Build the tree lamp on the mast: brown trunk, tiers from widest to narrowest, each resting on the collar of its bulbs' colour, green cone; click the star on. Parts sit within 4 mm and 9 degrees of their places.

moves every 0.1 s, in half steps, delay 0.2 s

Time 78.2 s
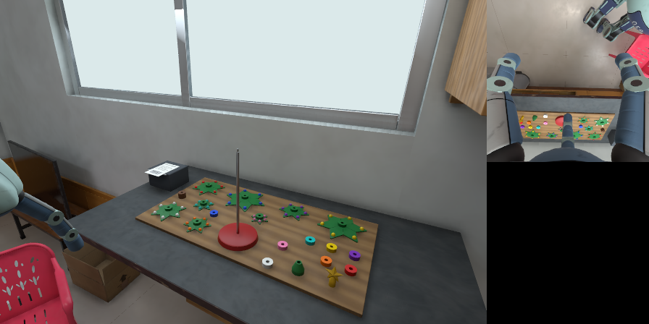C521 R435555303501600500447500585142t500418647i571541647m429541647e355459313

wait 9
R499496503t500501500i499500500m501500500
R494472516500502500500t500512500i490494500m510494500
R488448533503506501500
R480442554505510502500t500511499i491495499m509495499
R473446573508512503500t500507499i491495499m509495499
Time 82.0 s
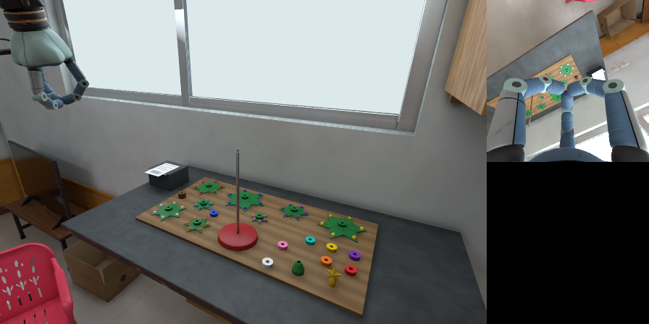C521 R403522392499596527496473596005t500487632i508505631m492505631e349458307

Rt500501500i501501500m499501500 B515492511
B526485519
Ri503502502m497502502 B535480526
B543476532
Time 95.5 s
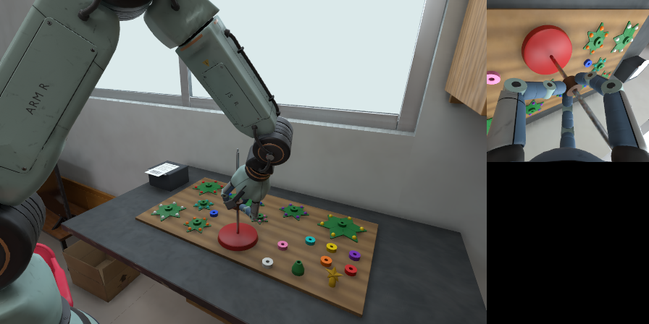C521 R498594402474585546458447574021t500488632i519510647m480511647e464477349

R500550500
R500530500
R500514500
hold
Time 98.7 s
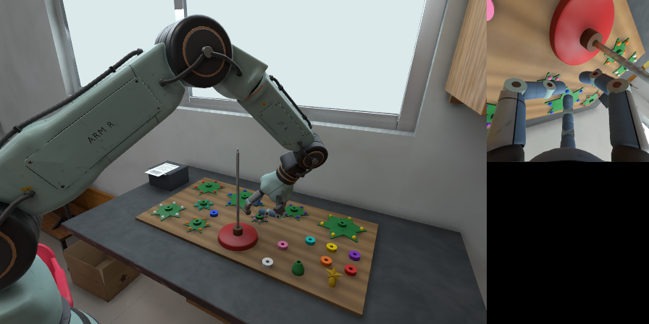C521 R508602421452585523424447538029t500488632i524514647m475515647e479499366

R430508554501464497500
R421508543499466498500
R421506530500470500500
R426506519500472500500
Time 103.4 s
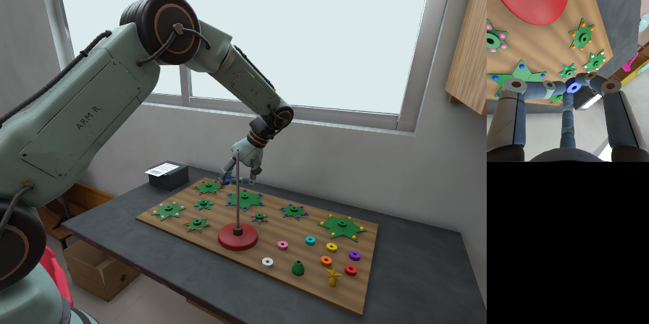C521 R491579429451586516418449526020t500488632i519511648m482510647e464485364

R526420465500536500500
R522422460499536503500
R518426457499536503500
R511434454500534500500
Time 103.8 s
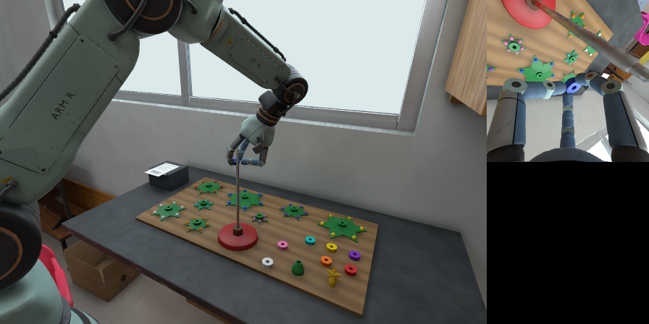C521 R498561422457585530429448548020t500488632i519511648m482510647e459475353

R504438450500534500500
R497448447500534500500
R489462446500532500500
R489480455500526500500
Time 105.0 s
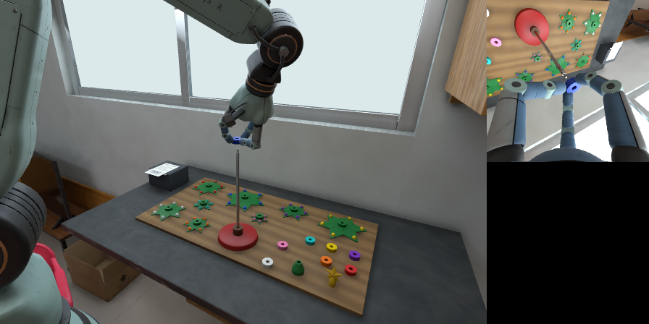C521 R497544402474585546458447574020t500488632i519511648m482510647e440463337

R502504499
R502508499
R502510499
R502512499
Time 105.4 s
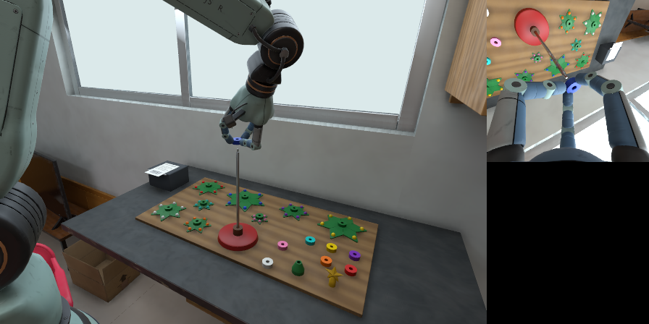C521 R498545401474585546458447574020t500488632i519511648m482510647e440463337

R500512500
R500510500
R500510500
R500512500
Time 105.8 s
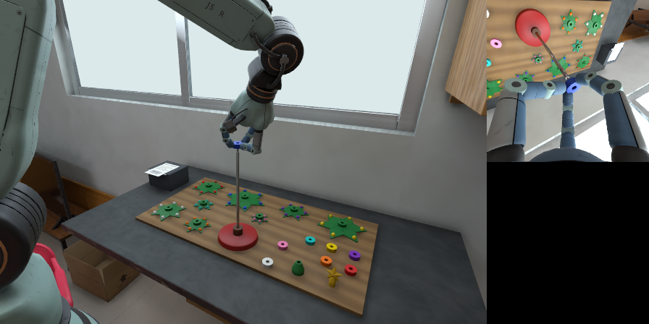C521 R498547401474585546458447574020t500488632i519511648m482510647e441463337

R500512500
R500510500
R500510500
R500510500
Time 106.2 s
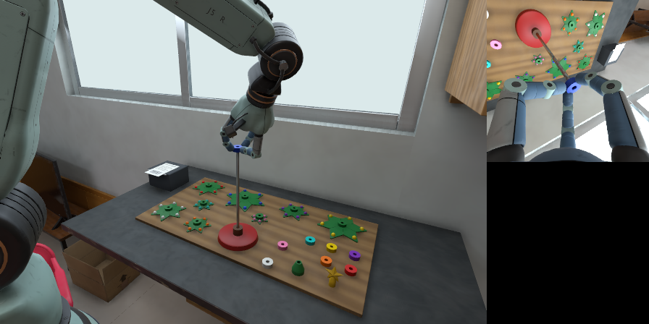C521 R498549401474585546458447574020t500488632i519511648m482510647e442463338

hold
R500502500
hold
hold
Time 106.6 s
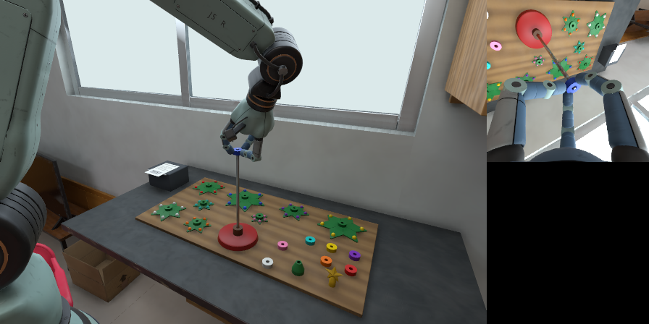C521 R498551401474585546458447574020t500488632i519511648m482510647e442463338

R500518500
R500542500
R500566500
R500582500
R500590500
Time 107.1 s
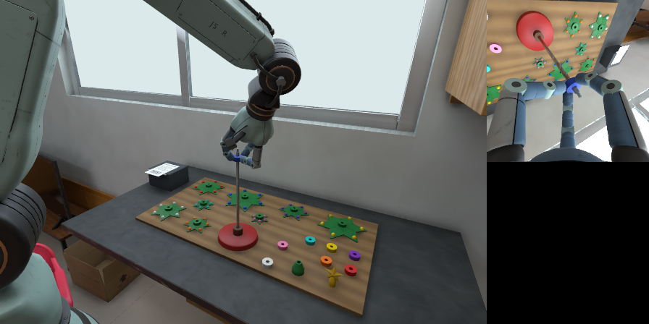C521 R498559401474585546458447574020t500488632i519511648m482510647e445465339

R500592500
R499592498
R499592498
R500592500
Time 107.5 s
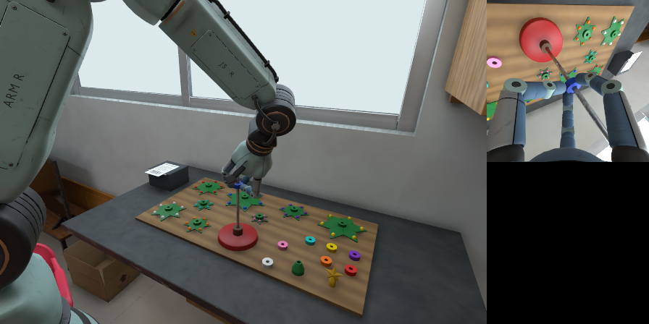C521 R498579401474585546458447574020t500488632i519511648m482510647e454470344

R500586500
R500578500
R497566499
R497548499
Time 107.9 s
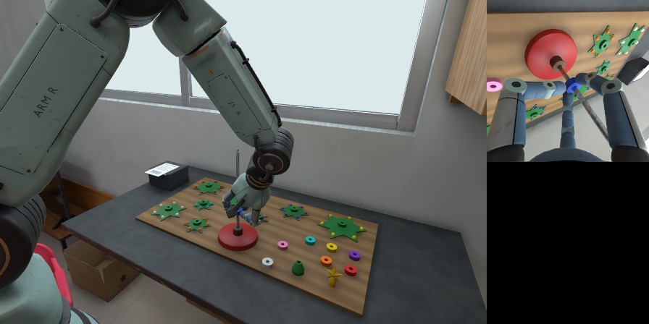C521 R498598401474585546458447574020t500488632i519511648m482510647e465477349

R500530500
R500512500i497498499m507500498
Ri496497498
hold
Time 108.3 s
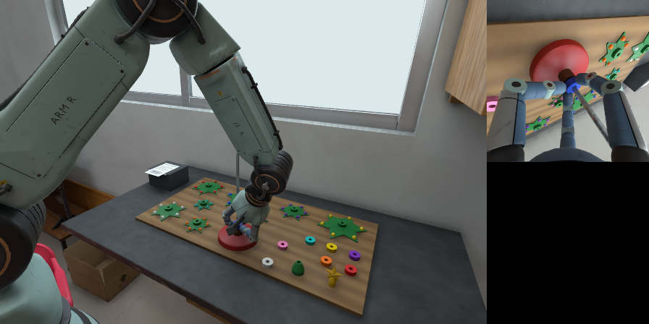C521 R498605401474585546458447574020t500488632i519511648m482510647e469481352

Rm507499498
Ri503502499m496502500
Rm497502499
Rm497502499
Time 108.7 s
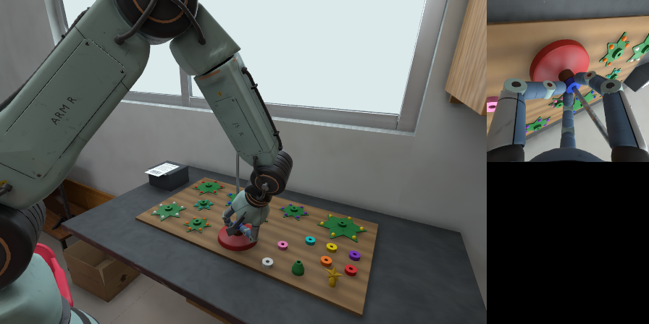C521 R498605401474585546458447574020t500488632i520509647m482511647e469481352

R500500500i505503501m496502500
Ri503503501
hold
hold
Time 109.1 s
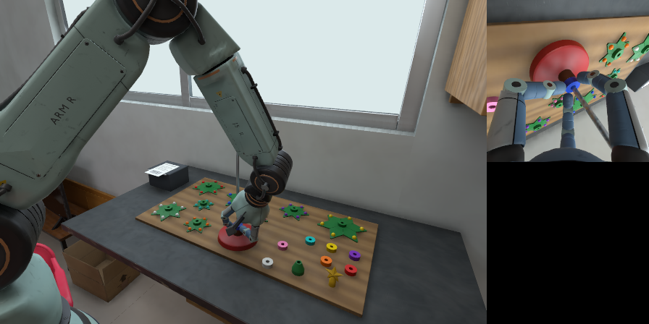C521 R498605401474585546458447574027t500488632i524512647m477513647e469481351

Ri500501499
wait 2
R508496492
R515490485
R523486483
R529484485
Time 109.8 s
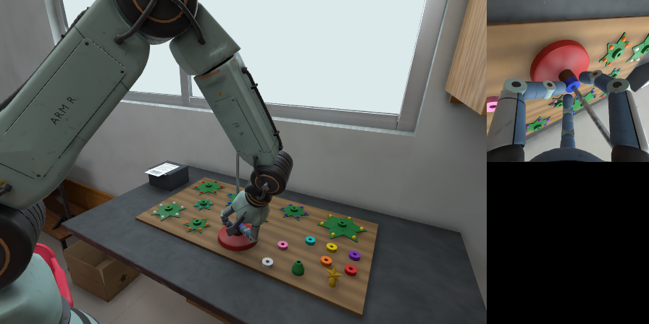C521 R499605400474585546458447574029t500488632i524514646m476514647e469481350

R534482494
R540480507
R546478530
R552478554
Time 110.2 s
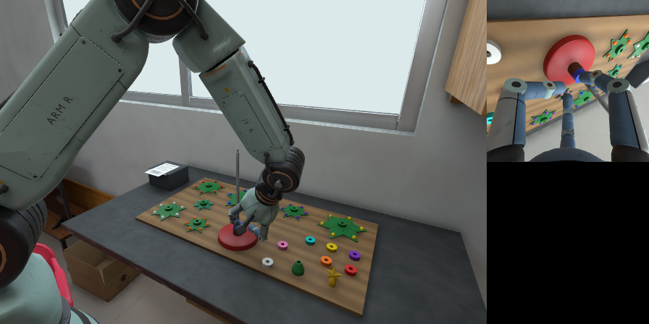C521 R505601398474585546458447574029t500488632i524514646m476514647e470481349

R546484576499502498500
R535490590
R523494599
R511498600500500500500
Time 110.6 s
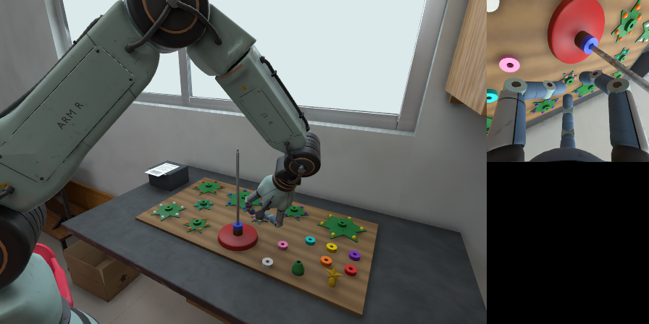C521 R515597411474585546458448574029t500488632i524514646m476514647e473486355

R496504600
R482510599
R467516595501502497500
R456518585
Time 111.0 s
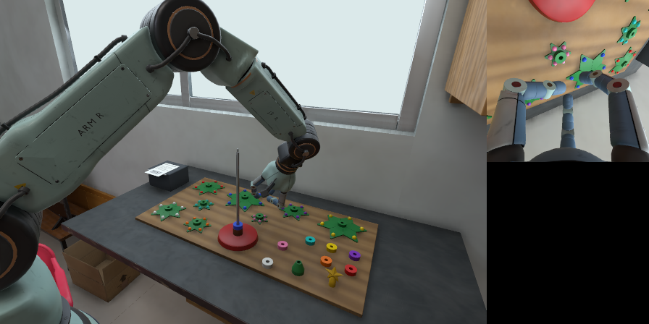C521 R517597433474585545458448575029t500488632i524514646m476514647e474494365

R451518574
R455520561
R465514544
R474510531
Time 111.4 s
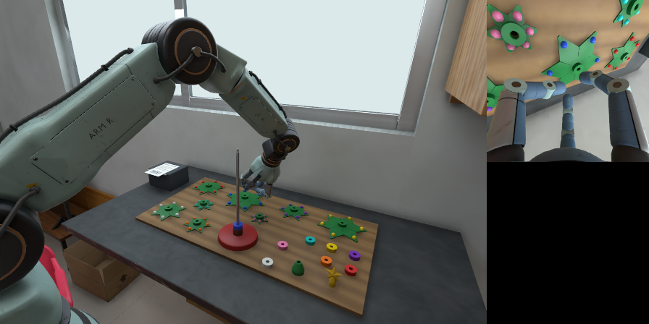C521 R507601450475586545459449575029t500488632i524514646m476514647e471498374

R487506515
R495502504
hold
hold
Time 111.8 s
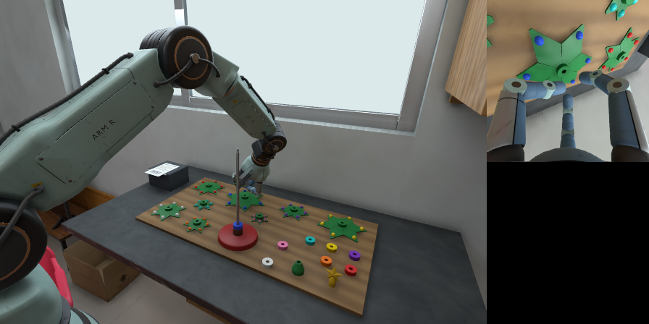C521 R503603456475586545459448575029t500488632i524514646m476514647e469499376

R498512496
R498526494498498501500
R498534496
R501534497500500500500
R499530498
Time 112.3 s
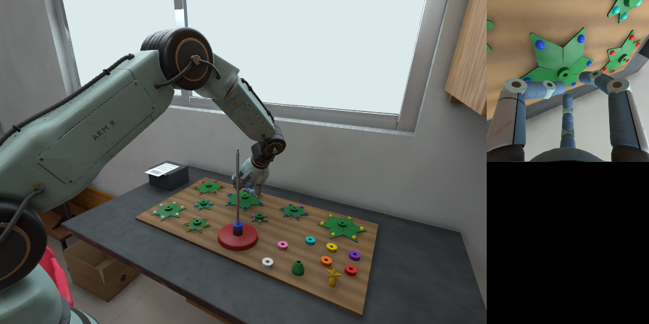C521 R502606455475586545458449575029t500488632i524514646m476514647e470501377

R500520500
R500510500
hold
R500500500
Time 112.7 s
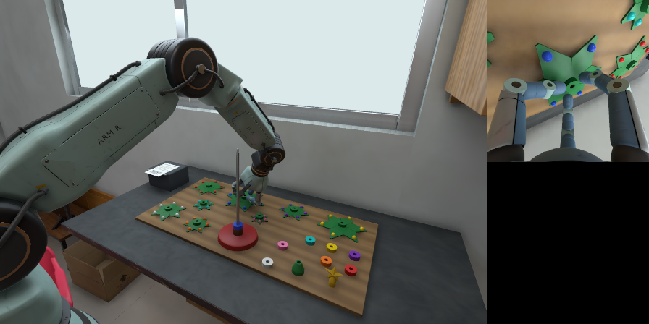C521 R502612455475586545458449575029t500488632i524514646m476514647e472504378

hold
Ri497499501m503499501
hold
Rm503498500
Ri497498500m504497499
Ri497498500m504497499
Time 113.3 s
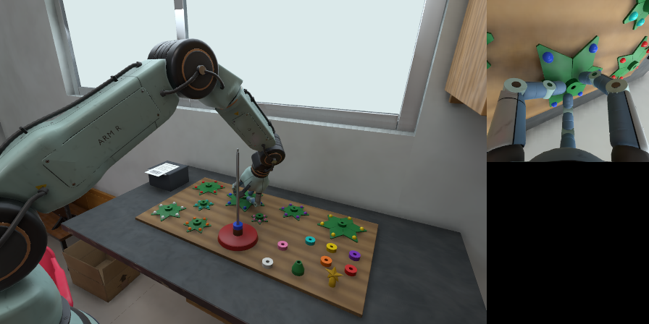C521 R502612455475586545458449575026t500488632i522513647m478513648e472504378

Ri496497499m504498499
Ri496497500
Ri496498499m503498499
Ri496498499m504498500
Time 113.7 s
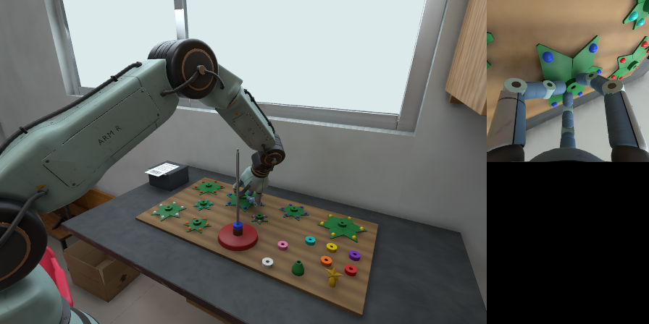C521 R502612455475586545458449575020t500488632i519511647m482510647e472504378

Ri495497498
Ri494497498
Rm505499499
Ri493498498m506500498
Ri493499498
R500504500
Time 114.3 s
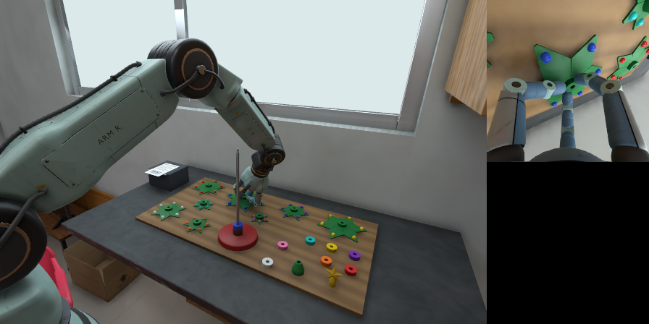C521 R502612455475586545458448575019t500488632i518509647m482510648e472504378

hold
R500504500
Ri495499498m505499498
R500498500
R500492500
R500480500
R500464500
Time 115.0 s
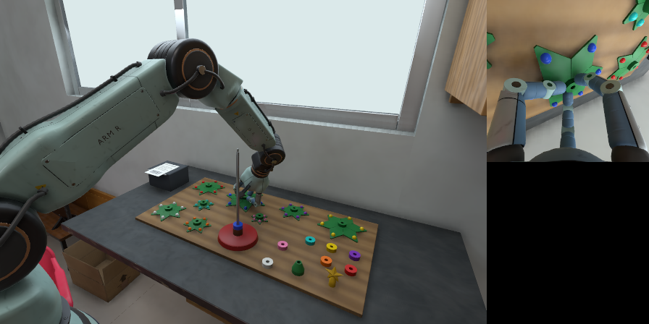C521 R502611455475586545458448575019t500488632i518510647m482510647e471503378

R499446498
R498430496
R499414492
R499402487
